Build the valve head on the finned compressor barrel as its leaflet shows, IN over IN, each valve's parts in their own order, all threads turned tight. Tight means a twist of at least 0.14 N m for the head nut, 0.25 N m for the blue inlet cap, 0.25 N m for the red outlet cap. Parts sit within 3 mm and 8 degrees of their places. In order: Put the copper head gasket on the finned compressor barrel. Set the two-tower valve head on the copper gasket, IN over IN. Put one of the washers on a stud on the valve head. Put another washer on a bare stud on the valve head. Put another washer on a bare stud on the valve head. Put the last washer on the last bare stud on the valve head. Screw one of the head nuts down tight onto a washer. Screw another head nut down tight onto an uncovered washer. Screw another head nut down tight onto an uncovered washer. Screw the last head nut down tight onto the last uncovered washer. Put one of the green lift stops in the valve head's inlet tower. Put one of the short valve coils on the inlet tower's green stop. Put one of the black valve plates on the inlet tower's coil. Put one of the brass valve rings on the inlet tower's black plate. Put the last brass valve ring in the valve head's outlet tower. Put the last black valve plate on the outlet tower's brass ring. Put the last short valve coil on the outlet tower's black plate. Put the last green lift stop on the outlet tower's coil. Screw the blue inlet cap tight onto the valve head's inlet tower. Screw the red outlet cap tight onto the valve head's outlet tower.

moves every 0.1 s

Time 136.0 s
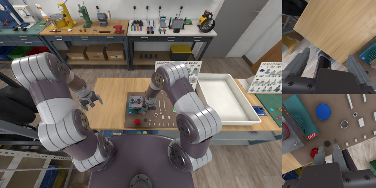C555 R512684339500600500598500481023e524562314 L415663339500600500588500548094e432547303 E500555

R506509487499453500500
R506510488500452501500
R506511489500452501500
R505512490500452500500
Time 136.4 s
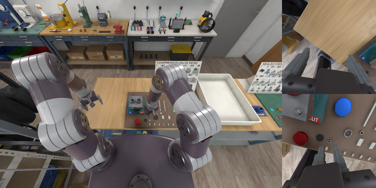C555 R515689335500600500586500551023e524565315 L415663339500600500588500548094e432547303 E500555

R505514490500451500500
R505516491500452500500
R504518492500454500500
R503520494500462501500
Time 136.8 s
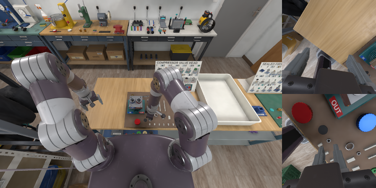C555 R516697331501600499531501595023e522571318 L415663339500600500588500548094e432547303 E500555

R502518497501474501500
R501511498501486500500
Re496502508
Re497499507
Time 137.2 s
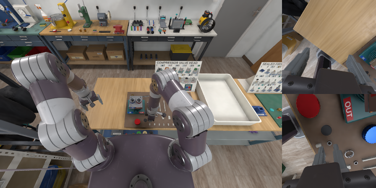C555 R516702331500600500513500599023e521575319 L415663339500600500588500548094e432547303 E500555

R501499499500500500500e497499507 Le500500499
hold
hold
R500508501500496500500
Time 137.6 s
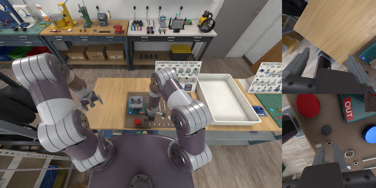C555 R516702331500600500512500599023e521575321 L415664339500600500588500548094e432548303 E500555

R499516501500493500500
R499517500501495500500
R500514500
R501509499
